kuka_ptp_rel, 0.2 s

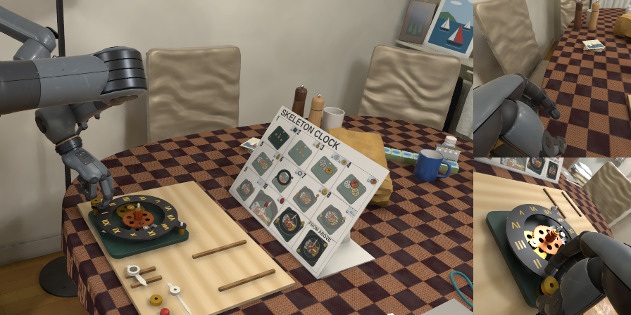R joints 93 38 -105 112 -108 94 -20, 400 -97 68, 2 -1 -100, 42 -91 2, 31, tips 17 24 123, 26 70 125, 6 71 125, -13 41 60. L joints 73 94 -80 130 -126 46 -66, 496 168 175, 18 -51 -84, -87 -48 11, 13, tips 16 -26 123, 25 -67 125, 6 -43 74, -13 -40 67. Torso joints 618. Base. Camera -12 -1092 736, 59 68 -44, 79 -61 11

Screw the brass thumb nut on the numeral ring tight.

R: PTP_REL {A1 4.12, A2 3.66, A3 -4.07, A4 8.99, A5 -11.45, A6 -8.04, A7 -13.36}
R: GRIP(31.3)
R: SET_middle({middle_x 0.0, middle_y -1.3, middle_z 0.0})
R: SET_ring({ring_x 0.1, ring_y -0.9, ring_z 3.5})
L: GRIP(13.5)
